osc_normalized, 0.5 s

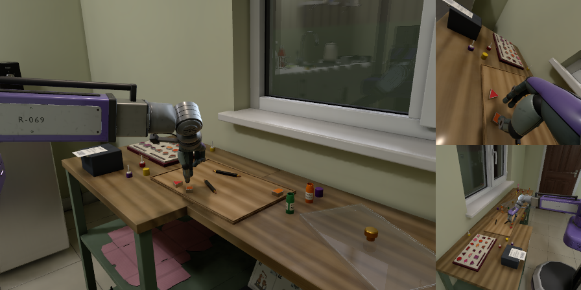R 607 87 57, 2 4 -100, 39 92 4, 26, tips 16 27 122, 24 68 123, 7 68 123, -8 31 76, -18 32 69. Base. Camera 307 -787 429, 40 87 -29, 90 -43 -3

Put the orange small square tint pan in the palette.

[0.004, -0.020, -0.040, 0.000, 0.000, 0.000, 0.45, 0.000, 0.000, 0.000, 0.000, 0.000, 0.000, 0.000, 0.007, 0.000, 0.000, 0.007, 0.017, -0.006, 0.000, 0.018, 0.000, 0.000, 0.000]
